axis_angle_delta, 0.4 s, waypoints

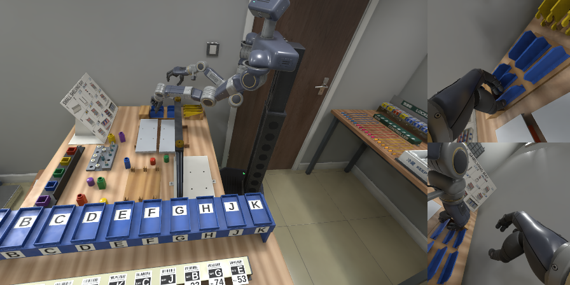R 561 -166 1047, 44 -24 -86, 90 13 42, 53, tips 15 13 124, 24 81 125, 6 81 125, -10 40 66, -22 39 59. L 658 -63 867, 30 7 -95, -23 97 -1, 18, tips 15 -30 125, 24 -64 125, 6 -64 126, -10 -40 66, -21 -39 59. Base. Camera 221 1180 1610, 1 -79 -61, -99 -9 10

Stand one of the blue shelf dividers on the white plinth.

right position: 0.0 0.0 0.0; gripper: 5.3; thumb: 0.0 0.1 0.0; middle: 0.0 0.1 0.0; ring: 0.0 0.1 0.0; little: 0.0 0.0 -0.1
left position: 0.0 0.1 -1.7; rotation: -0.18 -0.98 0.08 0.1; gripper: 1.9; thumb: 0.0 0.0 0.0; index: -0.1 0.0 -0.1; middle: 0.0 0.0 0.0; ring: 0.0 -0.1 0.0; little: 0.0 0.0 0.0
base: 0.0 0.0 0.0
